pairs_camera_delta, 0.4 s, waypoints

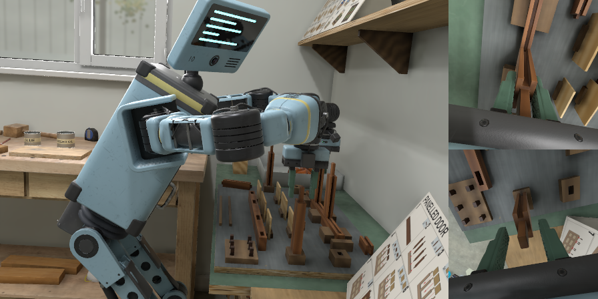R 201 114 1078, -6 98 18, 100 6 2, 43. L 348 74 1501, -6 98 19, -100 -6 -1, 22. Base. Camera 504, 6 -98 -18

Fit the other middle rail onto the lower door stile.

R: position x=-1 y=+7 z=+1 rotation rx=+0.0 ry=-0.1 rz=+0.0 | L: position x=+0 y=+3 z=+0 rotation rx=+0.0 ry=+0.0 rz=-0.1 grip=+18 | base forward=+0 left=+0 turn_left=+0.0
